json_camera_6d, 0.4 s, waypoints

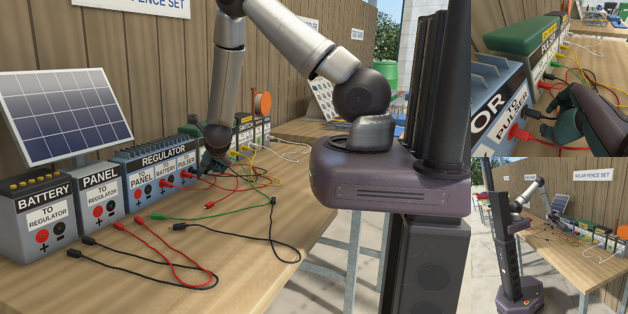R -103 48 1184, -50 71 50, 50 -23 83, 10, tips 14 29 124, 15 66 125, 6 43 70, -10 40 63, -21 38 57. Base. Camera 425, 0 -96 -27
{"arm": {"position": [-0.103, 0.048, 1.184], "rotation": [-0.707, -0.666, 0.238, 0.502, -0.234, 0.833], "gripper": 0.010, "thumb": [0.014, 0.029, 0.124], "index": [0.015, 0.066, 0.125], "middle": [0.006, 0.043, 0.070], "ring": [-0.010, 0.040, 0.063], "little": [-0.021, 0.038, 0.057]}, "base": [0.000, 0.000, 0.000]}

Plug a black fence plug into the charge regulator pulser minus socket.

{"arm": {"position": [-0.105, 0.047, 1.185], "rotation": [-0.707, -0.666, 0.239, 0.502, -0.235, 0.832], "gripper": 0.003, "thumb": [0.015, 0.033, 0.124], "index": [0.015, 0.061, 0.125], "middle": [0.006, 0.044, 0.074], "ring": [-0.010, 0.040, 0.066], "little": [-0.021, 0.039, 0.059]}, "base": [0.000, 0.000, 0.000]}
